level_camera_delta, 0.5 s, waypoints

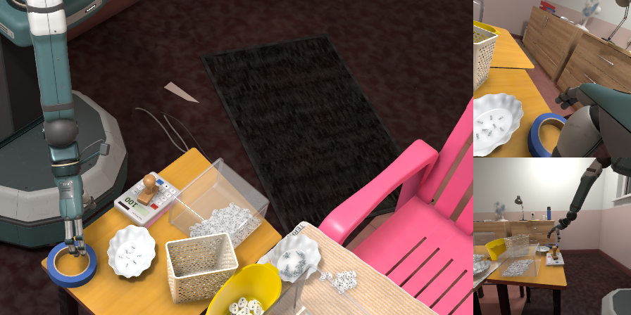R -161 1492 1004, 30 95 -8, -7 -7 -100, 96, tips 15 -21 118, 22 115 119, 4 116 120. Camera 1581, 9 76 64, 99 -12 0

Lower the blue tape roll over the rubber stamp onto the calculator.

R471507453506515495500t500500500i500500500m500500500
